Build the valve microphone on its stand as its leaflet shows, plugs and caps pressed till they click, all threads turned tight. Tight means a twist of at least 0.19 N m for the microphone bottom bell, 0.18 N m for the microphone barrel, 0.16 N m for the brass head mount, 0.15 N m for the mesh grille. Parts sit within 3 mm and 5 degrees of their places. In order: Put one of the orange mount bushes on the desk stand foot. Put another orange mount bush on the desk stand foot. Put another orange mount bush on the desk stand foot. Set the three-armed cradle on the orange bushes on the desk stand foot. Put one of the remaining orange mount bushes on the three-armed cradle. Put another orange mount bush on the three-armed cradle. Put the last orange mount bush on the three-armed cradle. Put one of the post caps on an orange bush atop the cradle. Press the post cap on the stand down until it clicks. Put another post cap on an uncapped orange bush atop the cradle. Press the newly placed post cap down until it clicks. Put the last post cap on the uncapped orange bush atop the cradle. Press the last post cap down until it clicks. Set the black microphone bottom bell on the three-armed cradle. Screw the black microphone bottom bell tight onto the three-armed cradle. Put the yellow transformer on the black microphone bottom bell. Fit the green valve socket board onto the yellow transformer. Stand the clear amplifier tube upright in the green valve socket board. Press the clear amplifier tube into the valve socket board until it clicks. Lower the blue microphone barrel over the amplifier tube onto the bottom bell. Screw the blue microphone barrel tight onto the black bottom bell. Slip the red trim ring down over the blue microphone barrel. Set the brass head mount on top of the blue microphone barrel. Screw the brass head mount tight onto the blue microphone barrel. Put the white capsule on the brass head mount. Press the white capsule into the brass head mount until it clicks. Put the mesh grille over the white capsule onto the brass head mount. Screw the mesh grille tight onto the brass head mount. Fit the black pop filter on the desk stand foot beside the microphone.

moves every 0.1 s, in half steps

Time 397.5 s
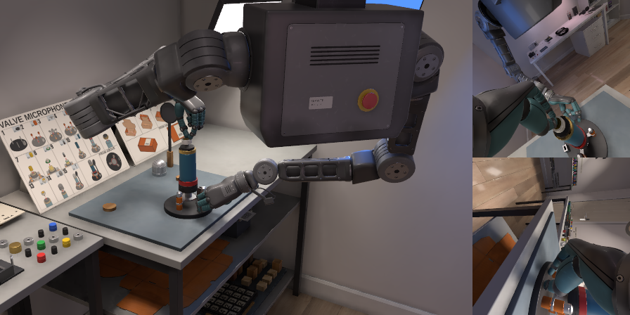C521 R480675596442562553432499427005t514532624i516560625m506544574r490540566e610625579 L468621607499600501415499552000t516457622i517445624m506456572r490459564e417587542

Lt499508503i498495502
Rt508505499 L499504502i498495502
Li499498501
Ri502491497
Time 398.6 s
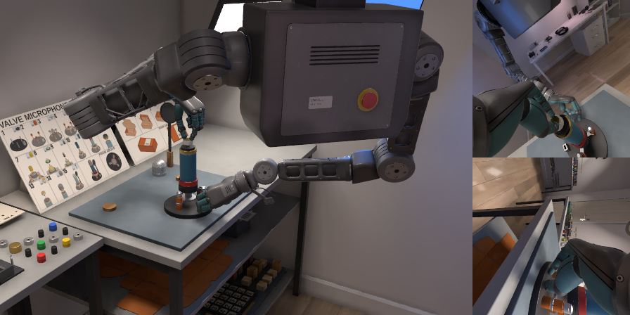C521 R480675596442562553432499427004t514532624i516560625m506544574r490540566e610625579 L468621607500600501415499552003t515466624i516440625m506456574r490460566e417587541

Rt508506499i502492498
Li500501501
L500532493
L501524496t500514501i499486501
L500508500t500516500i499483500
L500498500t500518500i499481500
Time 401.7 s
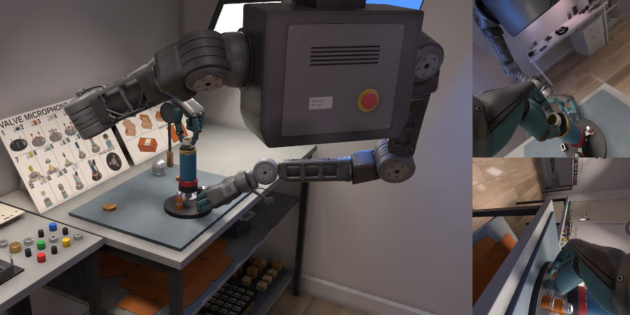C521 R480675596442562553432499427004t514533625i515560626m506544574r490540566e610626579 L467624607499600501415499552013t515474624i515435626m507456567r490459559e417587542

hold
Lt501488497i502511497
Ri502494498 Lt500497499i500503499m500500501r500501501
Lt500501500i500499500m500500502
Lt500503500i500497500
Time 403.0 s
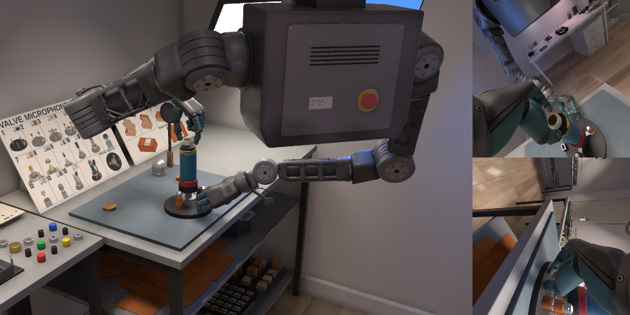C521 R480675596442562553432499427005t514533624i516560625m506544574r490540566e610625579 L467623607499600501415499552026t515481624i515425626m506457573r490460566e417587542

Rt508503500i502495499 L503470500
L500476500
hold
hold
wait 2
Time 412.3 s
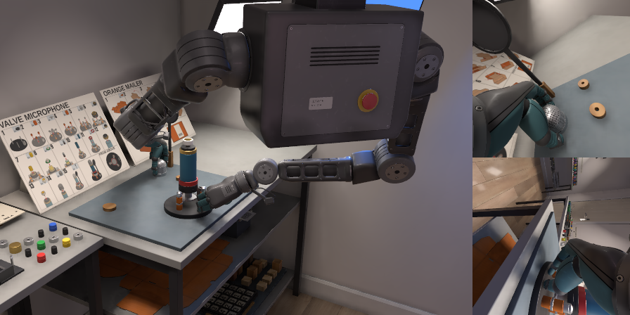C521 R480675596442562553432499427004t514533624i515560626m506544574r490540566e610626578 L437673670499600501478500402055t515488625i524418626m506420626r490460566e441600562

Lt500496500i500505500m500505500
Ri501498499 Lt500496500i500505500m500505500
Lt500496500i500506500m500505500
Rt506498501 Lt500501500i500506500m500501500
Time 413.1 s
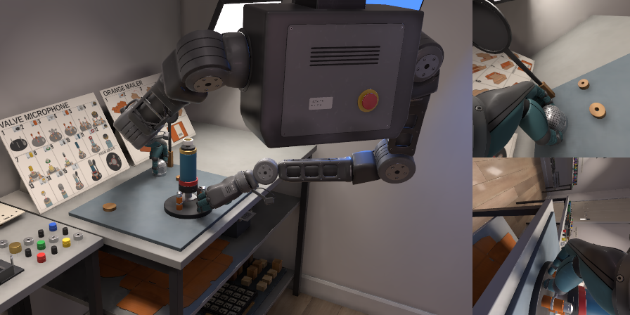C521 R480675596443562553432499427004t514534624i515561625m506544574r490540566e611626578 L437673670499600500478500402043t515483624i524425625m506426625r490460564e441600562

Rt506497501 L503468500t501479496i499511498r500500497
Rt506496501 L501440498500502500500t501478496i499512498m500512497r500500497
Ri502496499 L502410501500506500500r500500497e460474486
L500390500498508499500r500500497
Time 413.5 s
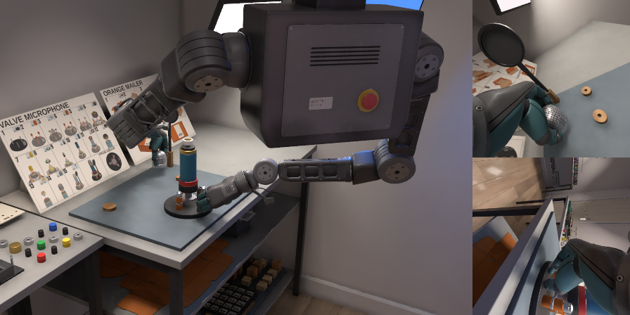C521 R480675596443562553431499427004t514534624i515562625m506544574r490540566e610626578 L437662670499600501476500403042t515483624i524426625m506426625r490460560e436598559

Ri502495499 L502380501498510499500
Rt506496500 L503382500498510499500r500499497
L502382501500510500500
Rt506496501 L502382497500508500500
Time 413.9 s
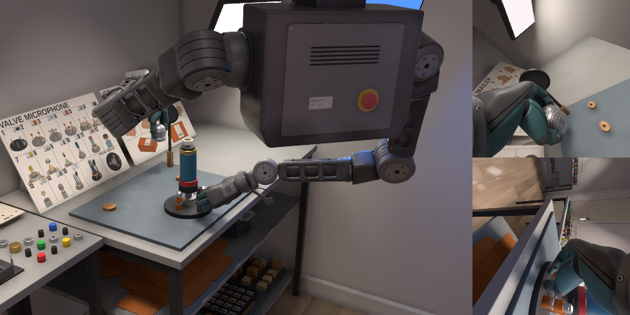C521 R480675596442562553432499427005t514532624i516561625m506544574r490540566e610626578 L437638670499600500470500405042t515483624i524426625m506427625r490459557e429590558

L510386485500510497500i499511498m500511497r500499499
L519396467498510499500t501484498i499508499m500508498
L531420439498510499500t501482497m500509498r499499499
L545448414498508499500t501483497m499508498r499499499e453492435
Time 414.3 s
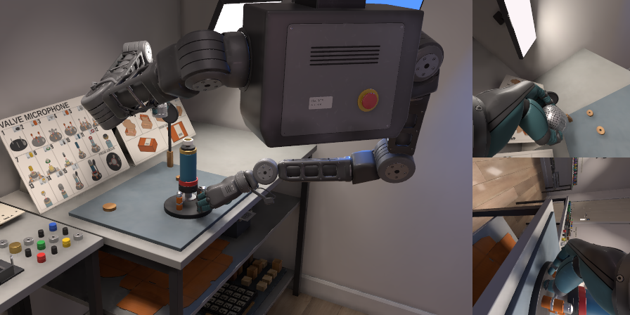C521 R480675596442562553432499427004t514533624i516561625m506544574r490540566e610626578 L440616664499600501463500407043t515484625i524426626m507426626r490458556e423585554

L551476398498508499500t501481496i499509498m499510497
Ri501496500 L554492394498510499500t501479496i499511498
L555502392500510497500t501477495m500511496
L555504392500510497500
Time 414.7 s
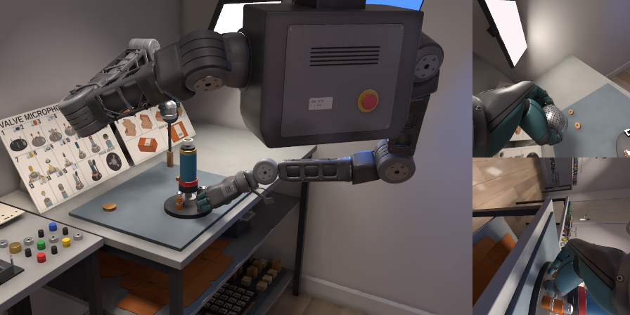C521 R480675596442562553432499427004t514532624i516560626m506544574r490540566e610626578 L450613643499600501458500409042t515483624i524426626m506426625r489457555e414585537

L555504392498510499500
Ri501498499 L555502392498510499500m500511497
L555502392498508499500
L551504398498508499500
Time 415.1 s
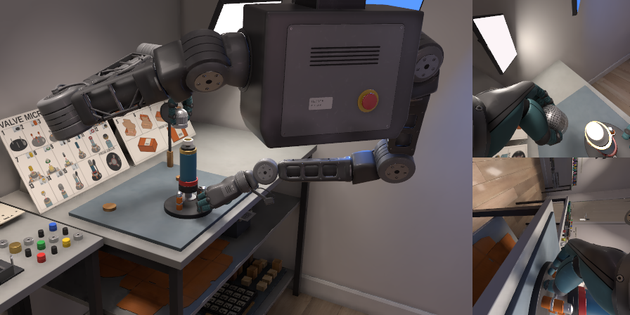C521 R480675596442562553432499427004t514533624i515560625m506544574r490540566e610626579 L461613621499600501452500412042t515483624i524426626m506426625r489457555e409581521

Rt506497501 L542510417498508499500
L530514441500506497500
L518510468t502478496
Rt506497501 Lt501484497i499508498m500508498
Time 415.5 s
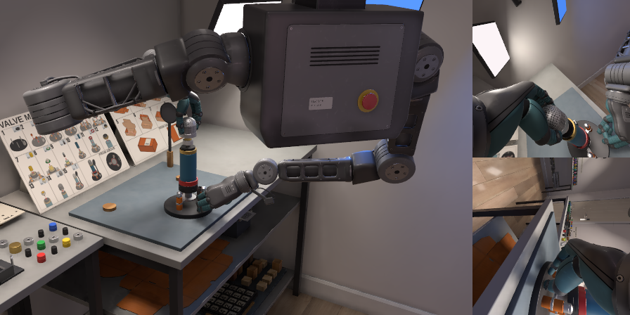C521 R480675596442562553432499427004t514533624i515560625m506544574r490540566e610626578 L467615608500600500448500414042t515483624i524426626m506426625r489457555e407575511

Ri501498500 L503502500
hold
Lt501482497i498509499m500509498
Lt502480496i498510498m500510497
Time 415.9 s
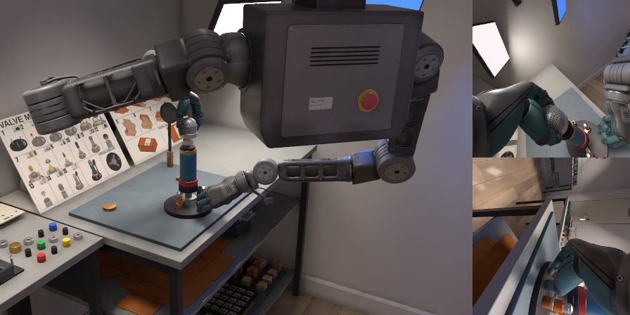C521 R480675596442562553432499427004t514533624i515560626m506544574r490540566e610626578 L468615608500600500448500414043t515484624i524426625m506426625r489457555e407575511

Lt502477495i498511498m500511497
Li499511498
Le499492502
Le493476503
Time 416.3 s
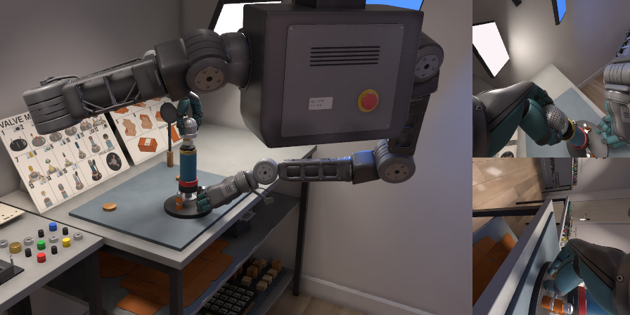C521 R480675596442562553432499427004t514533624i515560626m506544574r490540566e610626579 L468615608500600500448500414042t515483624i524426625m507426625r489457555e406575511

Ri501499499 Le489462505
Lt501482496i499509498m499509497e491464506
Lt501484498i499508499m499508498e492468504
L501500498t501482497i499509498m500509497e493470503
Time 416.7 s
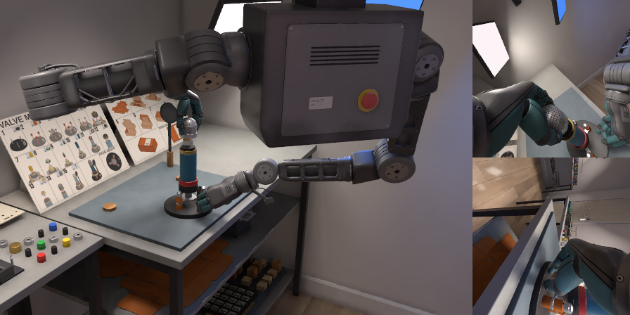C521 R480675596442562553432499427004t514533624i515561625m506544574r490540566e610626578 L468615608500600500448500414043t515483624i524426625m506426625r489457555e405568512

Lt501480496i499510498m500510497e495472504
Lt501477495i499511498m500511497e495472504
Le495472504
Le497476505
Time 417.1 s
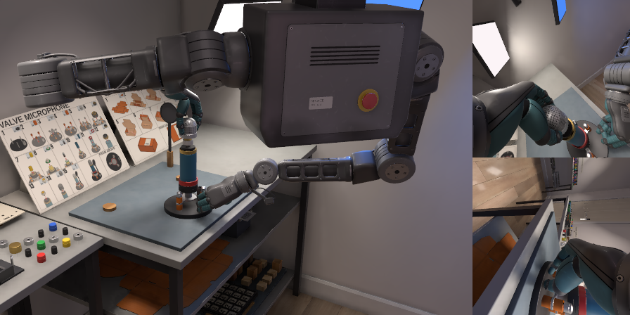C521 R480675596443562553432499427004t514533624i515561625m506544574r490540566e610626578 L468615608500600500448500414042t515483624i524426625m506427625r489457555e403562513

Le498478506
Ri501497501 Lt501482497i499509499m500509498e498478506
Lt501484498i499508499m500508498
Le498480503
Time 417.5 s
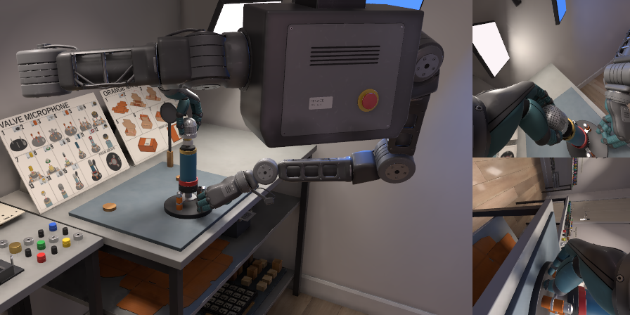C521 R480675596442562553432499427004t514533624i515560626m506544574r490540566e610626578 L468615608500600500448500414043t515483624i524426626m506426626r489457555e403558514

Lt501484497e500480507
Rt506498501 Le498476506
Ri501499499 Le498480503
Ri501500499 Le498476506
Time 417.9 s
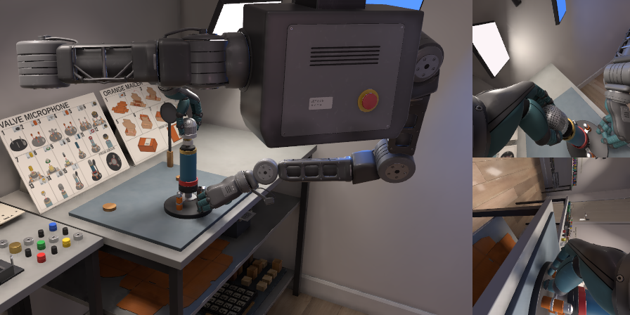C521 R480675596442562553432498427004t514533625i515560626m506544574r490540566e611626579 L468615608500600500448500414043t515484624i524426626m506426626r489457555e403554515

hold
L500500500e499486504
Le499492502
hold
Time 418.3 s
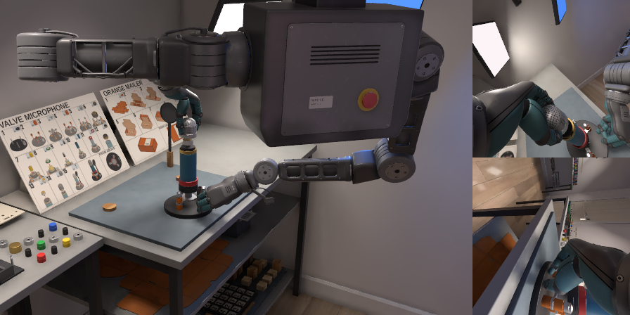C521 R480675596443562553432499427004t514534624i515561625m506544574r490540566e610625578 L468615608500600500448500414043t515484624i524426626m506426626r489457555e403550515

Rt506496501
hold
hold
L501504498502500501500
Ri502498500 L501508498506500499500
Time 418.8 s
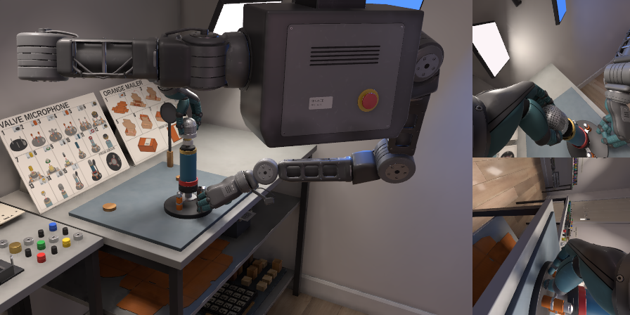C521 R480675596443562553432499427004t514533624i515561625m506544574r490540566e610626578 L468615608500600501448500414043t515484624i524426626m506426626r489457555e402551515

L501510498507500497500
Ri502497500 L501512498507500497500
Rt506496501 L501518498506500499500
L501526498
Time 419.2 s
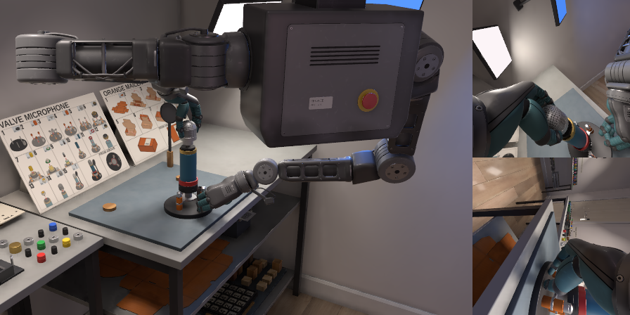C521 R480675596442562553432499427004t514533624i515561626m506544574r490540566e610626578 L468618608501600505448505415043t515484624i524426626m506426626r489457555e403552513

Rt506496501 L501532498
L503534500
L500526500
L501514498
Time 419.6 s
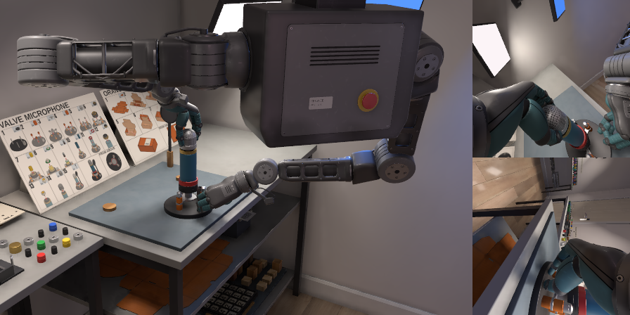C521 R480675596442562553432499427004t514533624i515560626m506544574r490540566e610626578 L467624608501600506448505415043t515483624i524426626m506426626r489457555e403553514

Ri502499499
Lt502482497i499510498m500510497
Lt502479496i498511497m500511496
L501502498500516500500
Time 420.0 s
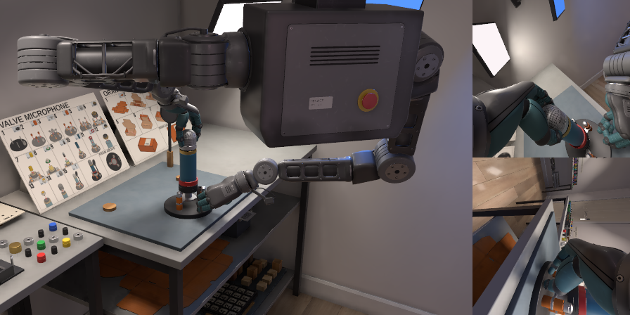C521 R480675596443562553431499427004t514533624i516562625m506544574r490540566e610626578 L467624608501600505448505415042t515483624i524426625m507426626r489457555e403553515

L501502498500540500500t502480497m499511497
L500502500500558500500m499510497
L502502501500566500500t500481496i499510498
Ri501497500 L502502501501572498500
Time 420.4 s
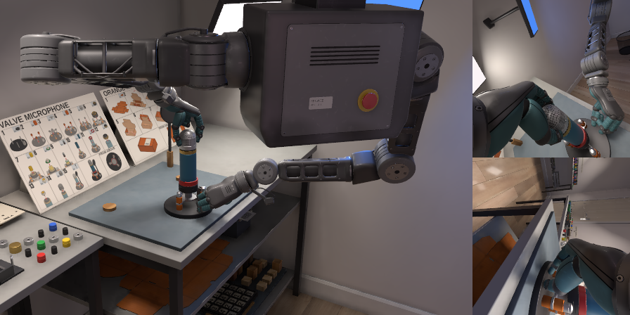C521 R480675596443562553431499427004t514533624i516562625m506544574r490540566e610626578 L468624608502600504418504443042t516483624i523425625m506426625r489457555e403553518

L503502500501578498500t500482496m500509497
L503502500500588497500t500482497
Rt506495501 L503502500500598497500
L502502501500606497500
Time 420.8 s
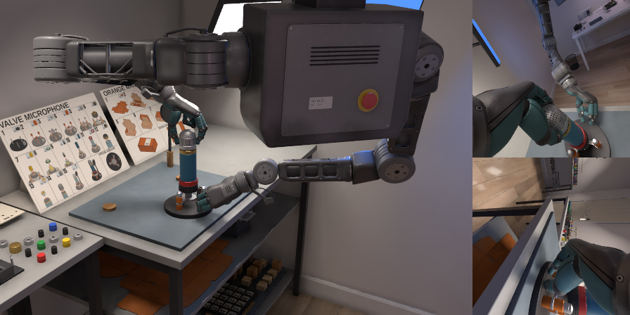C521 R480675596442562553432499427004t514533624i515561625m506544574r490540566e610626578 L468624608505600502400505502042t516483624i523425625m505426625r489457555e404555531

L503502500501608498500
L504502501500608500500t499483497e536506597
L504502501500608500500
L504502501498608499500e547492593
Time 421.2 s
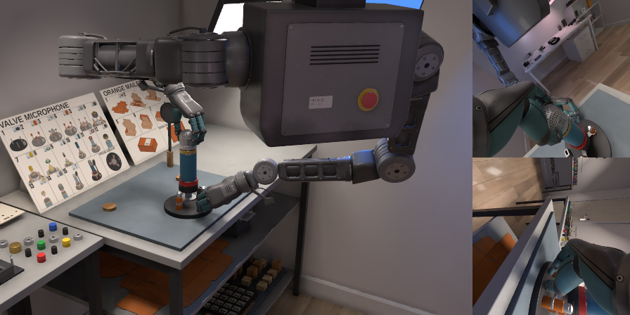C521 R480675596442562553432499427005t514532624i515560625m506544574r490540566e610625578 L468625608505600498429505570042t516483624i523425625m506426625r489457555e411557550

Ri501498500 L503502500498608499500e548486584
L500500500500582500500
L501500498499540502500
L501502498499510502500
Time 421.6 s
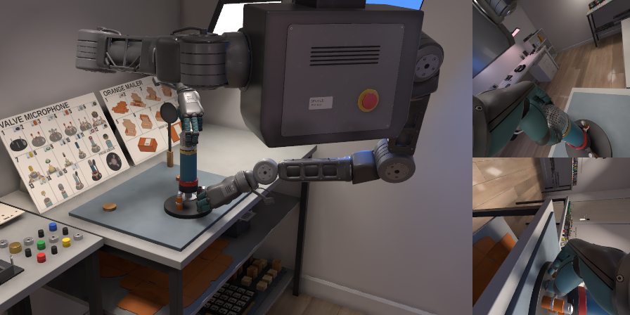C521 R480675596442562553432499427005t514532624i516560625m506544574r490540566e610626578 L468625608503600496468505594042t515483624i523426625m506426625r489457555e418555562

hold
Rt505497501i501499500 L503500500498500499500
Lt499484498m501509498
L501502498t499492499i500505499m500504499
L501502498500498500500t501500500i500499500m499500500
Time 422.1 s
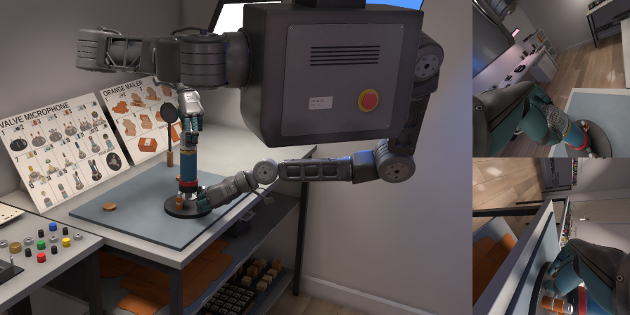C521 R480675596442562553432499427005t514532624i515560625m506544574r490540566e610626579 L468625608503600496468505595043t515483624i524426625m506426626r489457555e418555562

Rt506497502 L501502498500492500500t501502500i500497500m499498500
L502500501500484500500t501504500i500496500m500496500
L500500500500458500500t500505500i500494500m501493499r500501503
Ri502499500 L500500500500424500500t500503500i500496500r501502506e467498450
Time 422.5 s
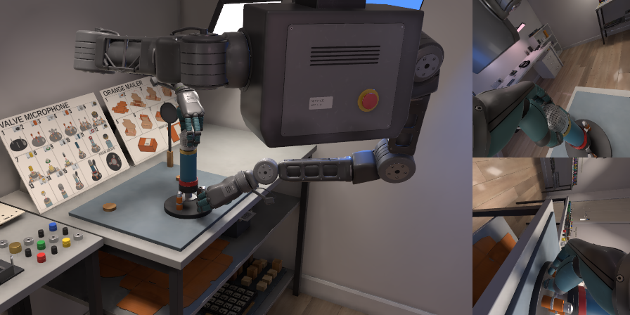C521 R480675596442562553432499427003t514534625i515561626m506544574r490540566e610626578 L468625608504600497455504589052t515487624i524421625m506421626r489457556e417556559

Rt506495501 L500500497500400503500m501497500r501503507
L501500498500392503500r500502506
L501500498500390503500r500500505e457496403
Ri501499500 L501500498502390501500
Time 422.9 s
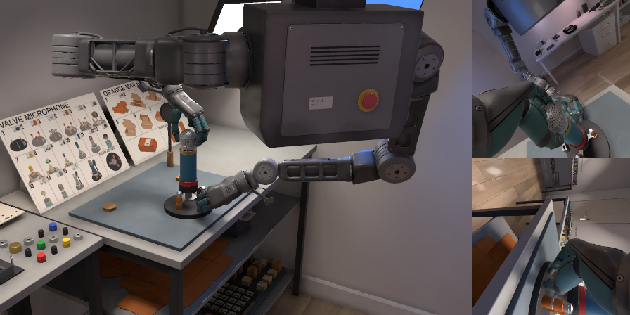C521 R480675596442562553432499427004t514534625i515561626m506544574r490540566e611626578 L468625608503600500407503536056t515489624i524419625m506418625r490460564e408555543

Rt505495501 L501500498502390501500t500499500
L501500498500390503500e478486408
L503498500499400502500
L503498500500414500500
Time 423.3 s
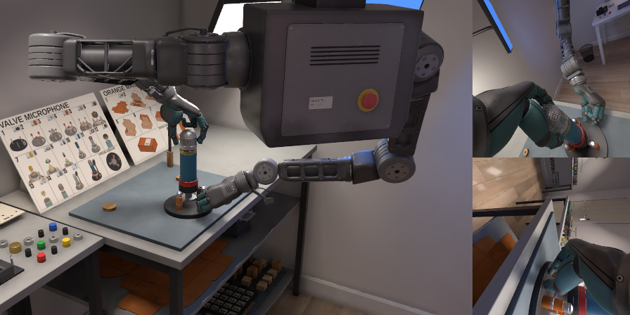C521 R480675596442562553432499427004t514533625i515561626m506544574r490540566e610625578 L468624608500600501407501463055t515488624i524419625m506418625r490459566e403553525

Ri501499499 L501500498500424500500
L502500497500428500500
Rt505495500 L504500498500430500500
L504500498497430500500
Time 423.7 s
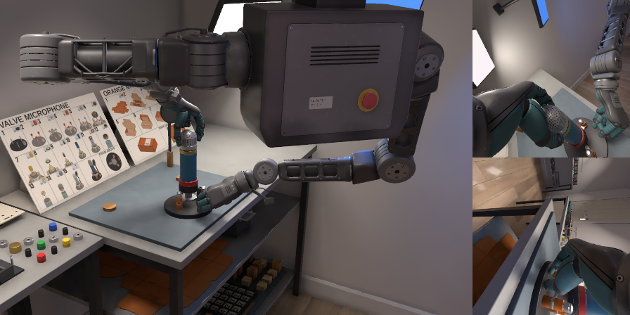C521 R480675596443562553431499427004t514533624i515561625m506544574r490540566e610626578 L468624608500600501438501422055t515488624i524419625m507418625r490459566e403552517

Rt505495501 L501500498497428500500e501522491
L503500500499422502500e500534500
Ri501499501 L503500500500420500500e506540516
L500498503503442500500
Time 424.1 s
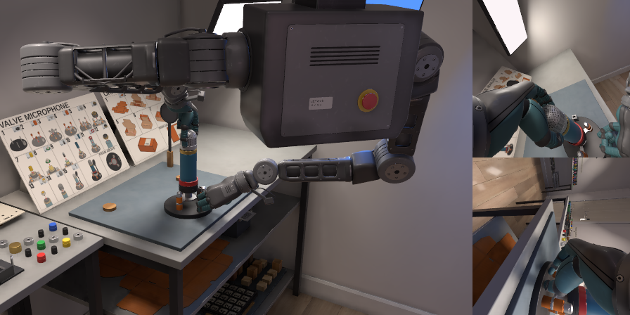C521 R480675596442562553432499427005t514533624i515561625m506544574r490540566e610626578 L468624607500600500486499401055t515488624i524419625m507418626r490459566e403558518

L499500502502472501500
L500500500500494500500
L503500500
hold
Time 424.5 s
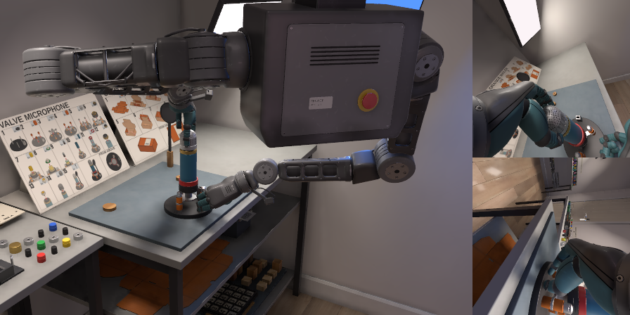C521 R480675596442562553432498427005t514532624i516560626m506544574r490540566e610625579 L468624608500600500498500400055t515488624i524419625m507418626r490459566e403559519

hold
hold
Rt505497501 L501502498
Ri501500500
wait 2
Ri501500500 Lt500495500i500505500m500505500
hold
Lt500495500i500505500m500505500
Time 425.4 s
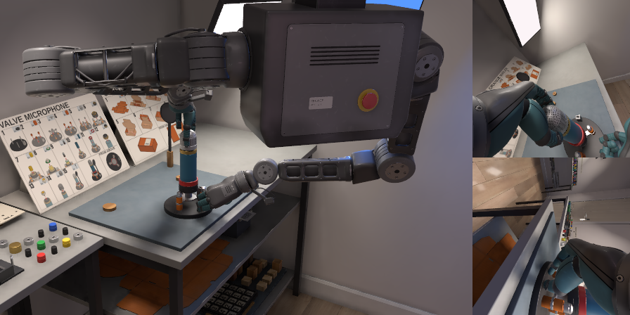C521 R480675596442562553432499427005t514533624i515561625m506544574r490540566e610625579 L468624608500600500498500400048t516485624i524422625m506422626r490459566e403559519

Rt506497502 Lt499496500i500505500m500505500
Lt499501500i500500501m500505500
Lt500496500i500502500m500502499
L501502498t501489498i499505499m500504498r500500498
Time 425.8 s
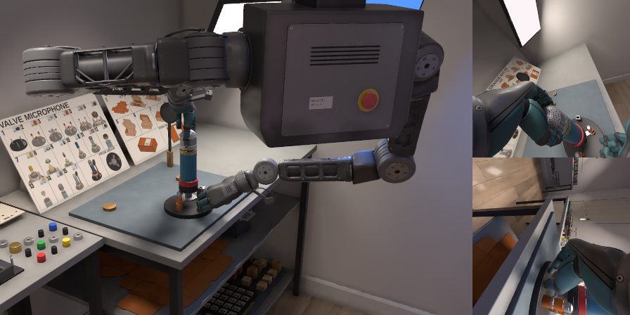C521 R480675596443562553432499427004t514534625i515562626m506544574r490540566e611626578 L468624608500600500498500400045t515484624i524424626m506424626r490459566e403559519

Lt501482497i499508498m500507498r500500497
L501502498500512500500t501483497
Rt506495501 L501502498500540500500t501482497i499510499m499510498r500500497
L501502498498568499500r500500497
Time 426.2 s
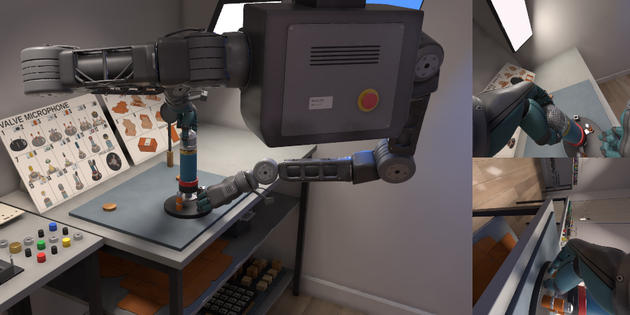C521 R480675596443562553431499427004t514534625i515562626m506544574r490540566e611626578 L468624608500600500480500402043t515482624i524425626m506425625r490459562e403559517

Ri502498500 L501502498498578499500m500509498
Rt505495501 L501500498500576500500r500500497
L501500498500574500500
L501502498500576500500e500492524
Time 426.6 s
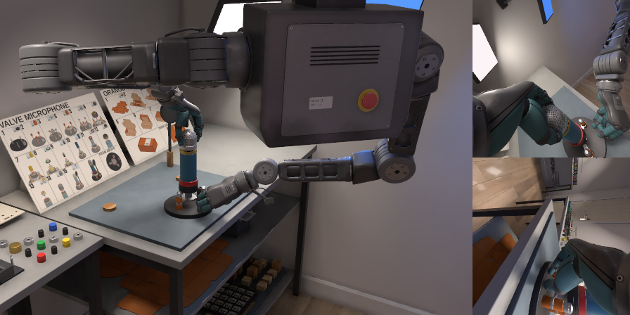C521 R480675596442562553432499427004t514533625i515561626m506544574r490540566e610626578 L468624608499600500433499426043t516482624i524425626m506425625r490459559e403557516

L501502498500578500500r500499498
L501502498500582500500
L501502498498590499500
Rt505495501 L501502498498600499500r500499499
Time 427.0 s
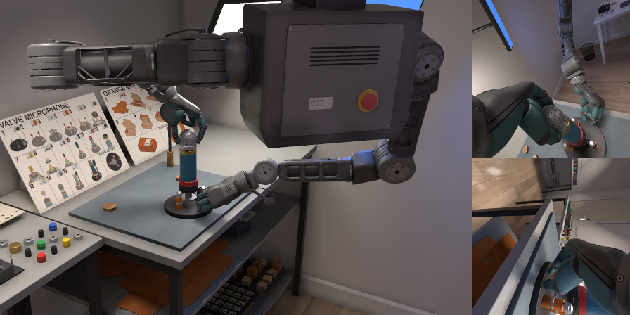C521 R480675596442562553432499427004t514533625i515561626m506544574r490540566e611626578 L467624608499600500403499477043t516482624i524425626m506425625r490458557e404557525

Rt505495500 L503502500498606499500
L503502500500608500500e527512593
L501502498500608500500
L501502498500606500500
